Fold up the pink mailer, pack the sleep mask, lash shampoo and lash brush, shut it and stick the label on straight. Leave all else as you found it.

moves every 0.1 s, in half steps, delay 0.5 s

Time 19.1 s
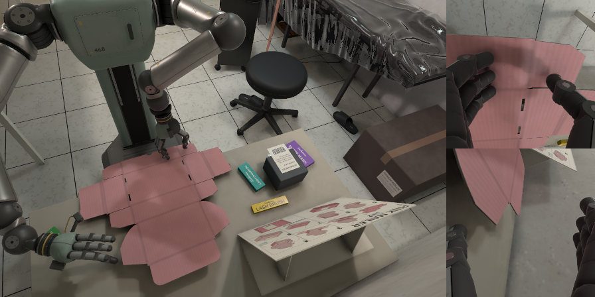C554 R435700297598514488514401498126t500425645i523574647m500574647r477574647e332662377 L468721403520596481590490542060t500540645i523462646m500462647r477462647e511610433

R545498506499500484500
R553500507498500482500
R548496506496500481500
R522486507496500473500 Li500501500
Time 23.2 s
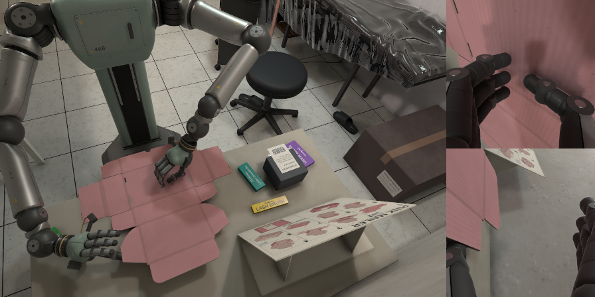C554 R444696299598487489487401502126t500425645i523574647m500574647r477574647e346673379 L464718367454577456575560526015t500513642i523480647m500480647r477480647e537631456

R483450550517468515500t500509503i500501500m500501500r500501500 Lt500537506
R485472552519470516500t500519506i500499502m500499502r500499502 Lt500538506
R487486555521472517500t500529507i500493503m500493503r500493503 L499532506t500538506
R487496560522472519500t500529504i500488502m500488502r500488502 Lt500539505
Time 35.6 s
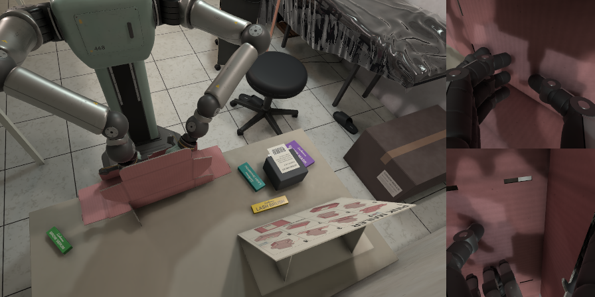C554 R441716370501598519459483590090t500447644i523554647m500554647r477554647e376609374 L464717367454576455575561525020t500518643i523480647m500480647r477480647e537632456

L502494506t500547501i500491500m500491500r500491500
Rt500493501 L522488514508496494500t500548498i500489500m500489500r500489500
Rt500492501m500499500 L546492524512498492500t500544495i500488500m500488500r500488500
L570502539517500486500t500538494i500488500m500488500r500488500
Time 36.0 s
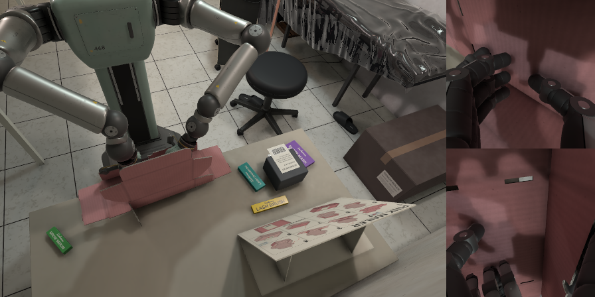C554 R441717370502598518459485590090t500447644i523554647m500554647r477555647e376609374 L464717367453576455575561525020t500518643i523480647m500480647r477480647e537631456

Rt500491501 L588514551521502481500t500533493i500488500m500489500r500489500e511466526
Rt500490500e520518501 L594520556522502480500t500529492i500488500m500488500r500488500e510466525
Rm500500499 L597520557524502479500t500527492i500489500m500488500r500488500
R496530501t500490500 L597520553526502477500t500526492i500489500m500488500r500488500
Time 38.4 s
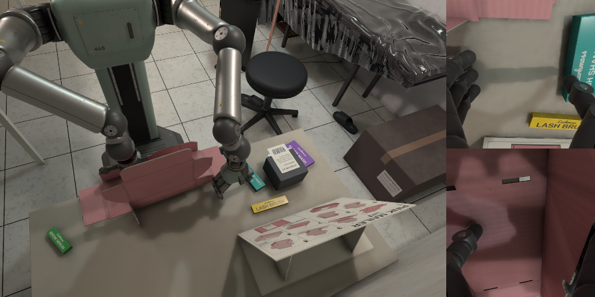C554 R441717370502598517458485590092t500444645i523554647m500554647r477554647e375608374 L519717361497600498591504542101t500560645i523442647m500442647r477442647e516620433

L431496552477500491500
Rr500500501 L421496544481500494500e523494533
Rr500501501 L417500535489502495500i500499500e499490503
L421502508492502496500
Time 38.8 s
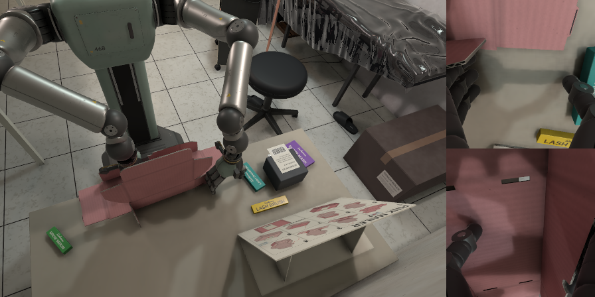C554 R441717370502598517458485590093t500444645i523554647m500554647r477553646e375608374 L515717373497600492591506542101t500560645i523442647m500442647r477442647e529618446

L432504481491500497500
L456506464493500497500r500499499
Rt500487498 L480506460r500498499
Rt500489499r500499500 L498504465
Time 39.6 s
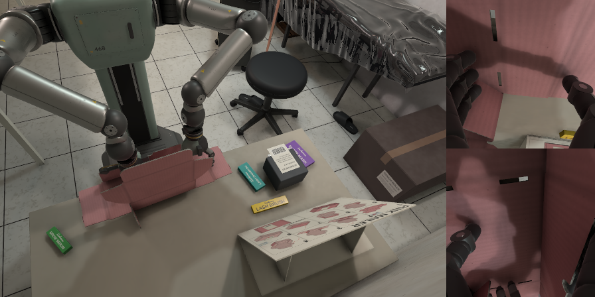C554 R441717370502598517458485590095t500442645i523554647m500554647r477555647e375608374 L489717378505596474591506541100t500560645i523442647m500442647r477443647e529617447

L534498521511500505500
Rt500492499 L532498522509500503500e511490516
Rt500493500 L529498521507500503500r500501500
Ri500500501 L515498511504500502500
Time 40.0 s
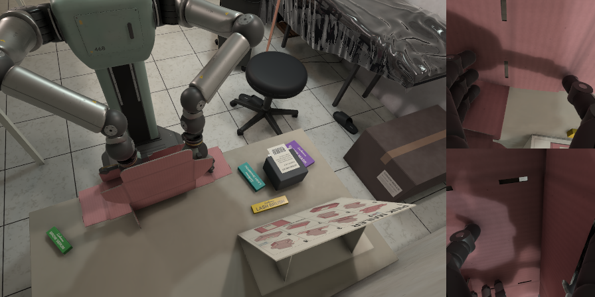C554 R441717370502598517458485590095t500442644i523554647m500554647r477554647e375608374 L493717375503597477591507541100t500560645i523442647m500442647r477441646e529617446

Rt500493500i500500501r500499500 L505502504
Rt500494500i500499500
hold
Rt500495500
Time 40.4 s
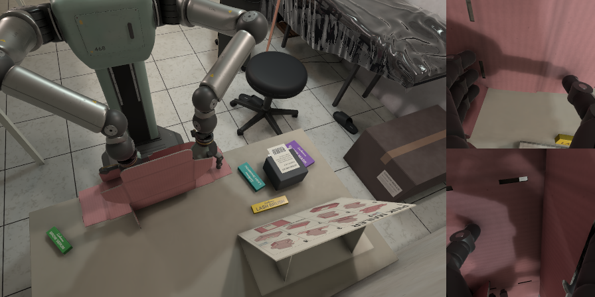C554 R441717370502598517458485590095t500442644i523554647m500554647r477554647e375608374 L499716379500599483591507541100t500560645i523442647m500442647r477441646e532616451

hold
L498502497
Rt500496501
hold
Rt500496501
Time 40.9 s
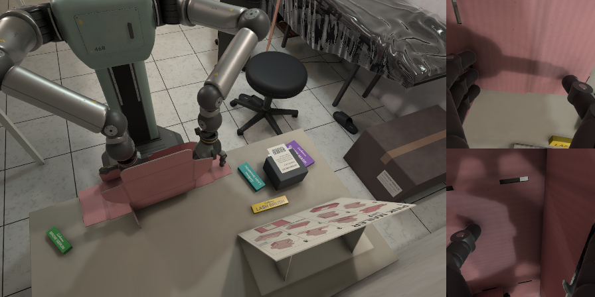C554 R441717370502598517458485590094t500443645i523554647m500554647r477554646e375608374 L501716380499599484591507541100t500560645i523442647m500442647r477442646e532616451

Rt500496501
hold
L516502516506500501500
Rt500496500 L545504552513500505500
L560504580517498508500
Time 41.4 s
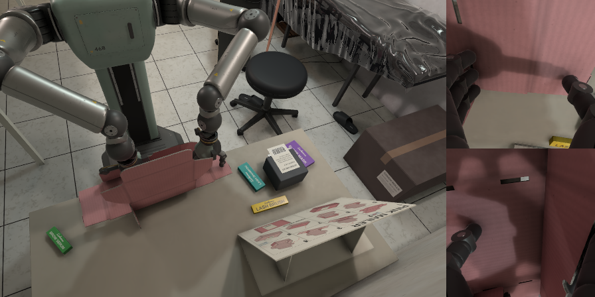C554 R441717370502599517458485590093t500443645i523554646m500554647r477554646e375608374 L500716380499599484591507541100t500560645i523442647m500442647r477442646e532616451

Rt500496500 L553504595515500507500
Rm500499501r500500501 L526504598511500505500e536498570
Rt500497501 L497502602507500503500e530498569
L471500602e526502567
L456498598e522508560
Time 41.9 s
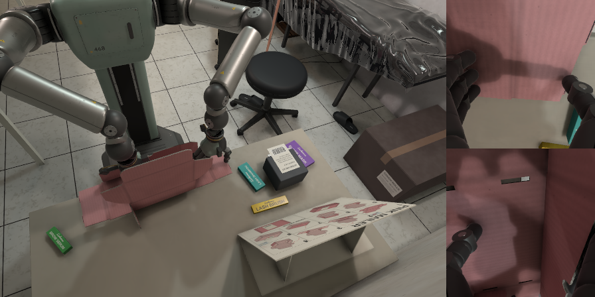C554 R441717370502599517458486590093t500444645i523554646m500554647r477554646e375608374 L508717390496600492591507542100t500560645i523442647m500442647r477442646e537617459

L443500576e510504532
Rm500499500r500498500 L429502534e493496483
L437502492
Ri500500501 L460502467
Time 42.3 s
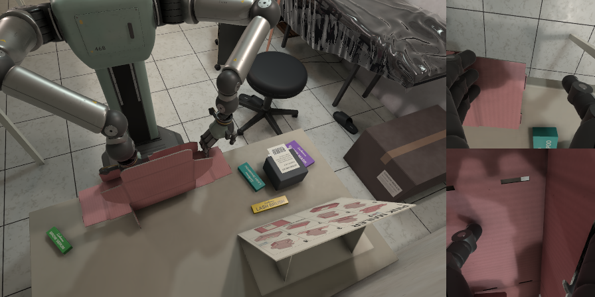C554 R441717370502598517459485590093t500444645i523554646m500555647r477555647e375608374 L509717413494600497591507542100t500560645i523442647m500442647r477442646e544617475

Rt500498501m500499500 L492500452
Rt500498500 L517498447
Ri500499500r500499499 L522498436
Rt500502501r500499500 L511498420
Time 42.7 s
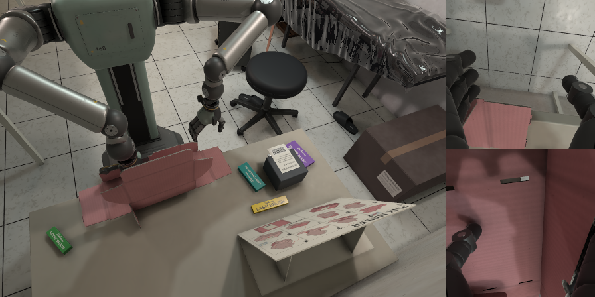C554 R441717370502598517458485590093t500444645i523554646m500554647r477554647e375609374 L496718422494600497591507542100t500560645i523442647m500442647r477442646e544617474

Rt500506501i500498500m500498500r500498500 L494496410e465494434
Rt500504501i500499500 L484498406e459496429
Rr500499500 L472500417e455498431
Rt500502501m500499500 L455500431
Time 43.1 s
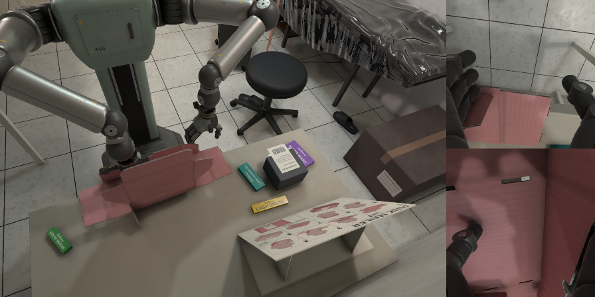C554 R441717369502599517459485590092t500444645i523555647m500554647r477553647e375609374 L497717411494600497591507542100t500560645i523442647m500442647r477442646e541616467

Rt500501501 L446500457
Rt500500501m500501500r500501500 L448502495
Ri500501500 L456500518i500497499
L467500523
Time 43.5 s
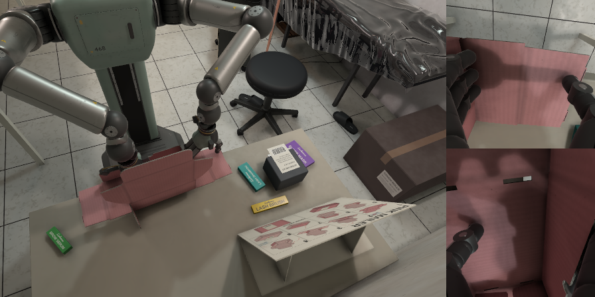C554 R441717369502598517459485590089t500446645i523554647m500553647r477553647e376608374 L493717390493600498591507542100t500560645i523444647m500442647r477442646e533616452

Rt500500501 L486500522
L512500521
L531500520
L539498522
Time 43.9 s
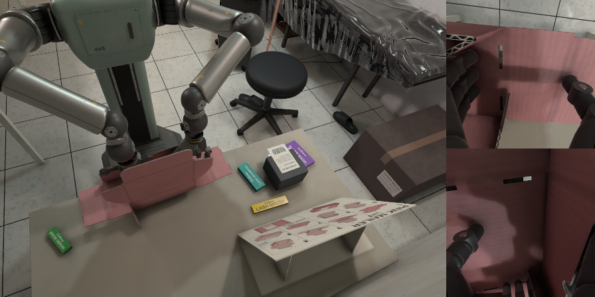C554 R441717369502598517458485590091t500446644i523554647m500554647r477554647e376608374 L484717388494600497591507542100t500560645i523443647m500442647r477442646e527616445

Rt500500501 L542498515i500503501e518492526
L540498509
L531498506497500507500t500496500i500506501m500503500r500504500
L515498504492500520500t500493500i500508500m500506499r500507500
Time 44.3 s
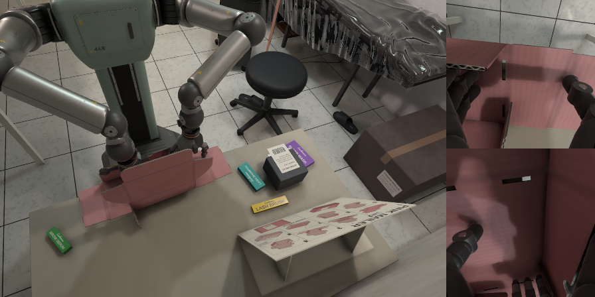C554 R441717369502598517458485590092t500445644i523556647m500555647r477554646e375608374 L486717392494600497590507542100t500560645i523439646m500442647r477442646e530617448

L508496509486500529500t500490500i500510500m500509500r500510500
L517490518484500533500t500490500i500511500m500510500r500511500
L528488527485500535500i500511500m500511500r500512500
L534486532487500533500t500494500i500505500m500511500r500505500
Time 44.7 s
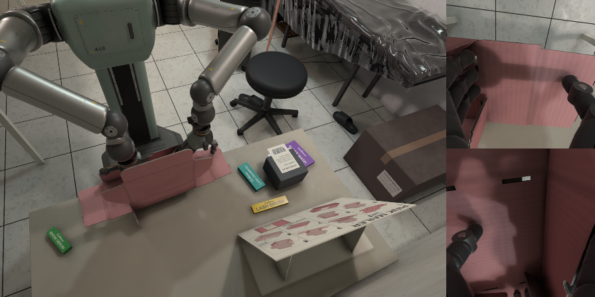C554 R441717369502598517458485590092t500445644i523556647m500555647r477554646e375608374 L493717395489599495590512542097t500558645i523443647m500443647r477444646e535616455

L539482536487500533500t500494500i500505500m500505500r500505500
L541482535485500532500t500493500i500504500m500504500r500504500
L537488533485500532500t500501500i500503500r500503500
L535494530487500533500t500491500i500509500m500508500r500508500
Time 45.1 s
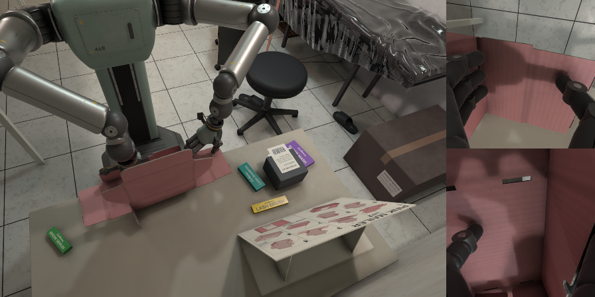C554 R441717369502598517458485590092t500445644i523556647m500555647r477554646e375608374 L497714398469594486585534540078t500549645i523455647m500454647r477455646e545621474

L531510525487500533500t500498500i500501500m500501500r500501500
L529532517487500531500t500494500i500502500m500502500r500502500
L521536510490500521500t500499500i500498500m500497500r500497500
L509520503495500511500m500498500r500498500e499506498
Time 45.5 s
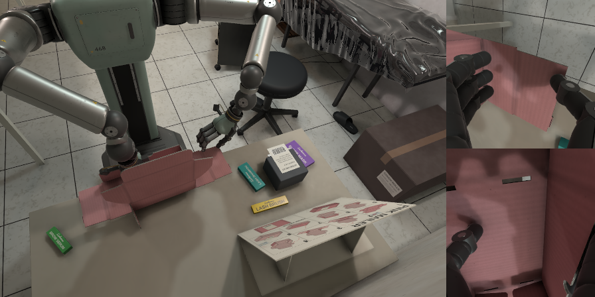C554 R441717369502598517458485590092t500445644i523556647m500555647r477554646e375608374 L505711406447581475574558534066t500544645i523460647m500460647r477460646e550627495

hold
Li500499500
Ri500499500
hold
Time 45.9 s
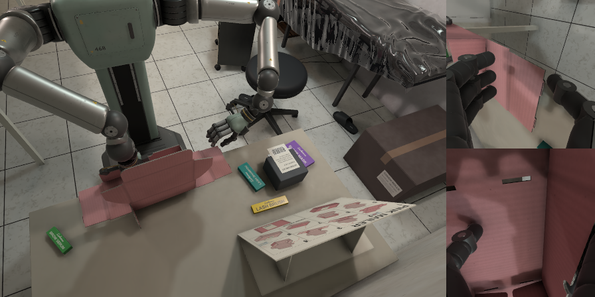C554 R441717369502598517458485590092t500445644i523556647m500555647r477554646e375608374 L512716410431565468559576527060t500540645i523462647m500462647r477462646e550633503

L495502496
L479512488500498500500
L463522477
L454506476498498504500
L454480478496498508500
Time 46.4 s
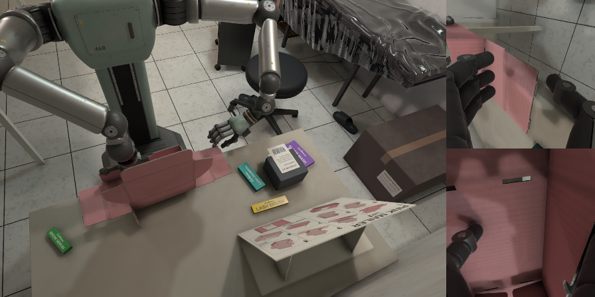C554 R441717369502598517458485590092t500445644i523556647m500555647r477554646e375608374 L512716410430564468558577527061t500540645i523462647m500461647r477461646e550633502

L463456484493500515500
L472444488491500518500
L477436487488500525500t500501500
L477436487486500529500
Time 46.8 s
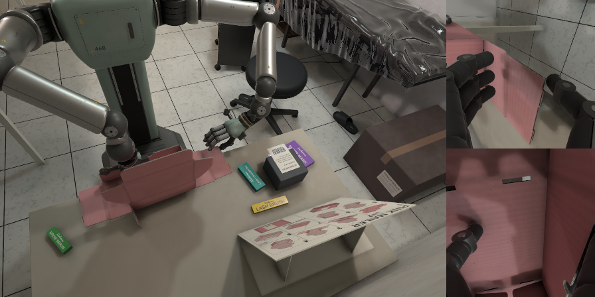C554 R441717369502598517458485590092t500445644i523555647m500555647r477554646e375608374 L505718406430563467557578527061t500540645i523462647m500461647r477461646e550635499

L475442488485500532500
L474448486485500535500t500499500
L471456486483500536500t500498500
L468464485483500536500
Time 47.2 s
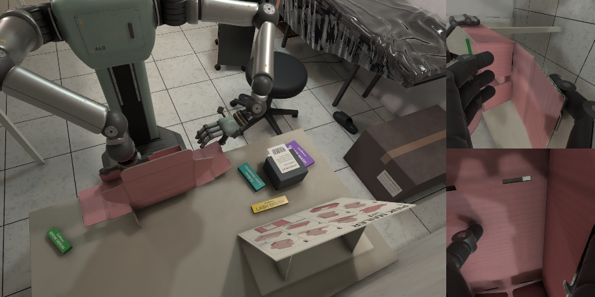C554 R441717369502598517458485590092t500445644i523555647m500555647r477554646e375608374 L498705403421548462543588520063t500542645i523461647m500461647r477461646e550635502

L469474483483498536500e496536483
L469486480483498536500t500497500e494544473
L473496478483500536500
L477508474484500533500
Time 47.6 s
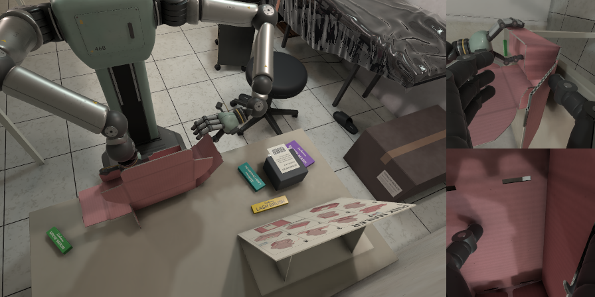C554 R441717369502598517458485590092t500445644i523555647m500555647r477554646e375608374 L493695401412525459523597511063t500542645i523461647m500461647r477461646e550639504

L492530467488498525500
L509548460493498515500
L509548457502500496500
L503540459509500482500t500502500
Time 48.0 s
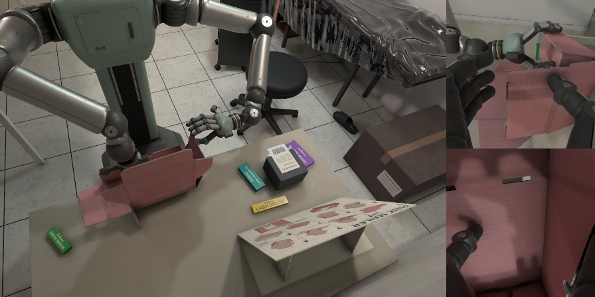C554 R441717369502598517458485590092t500445644i523555647m500555647r477554646e375608374 L487690397409496458497600499062t500541645i523461647m500461647r477461646e548649499

L501520473506498484500
Lt500503501
hold
Lt500503501
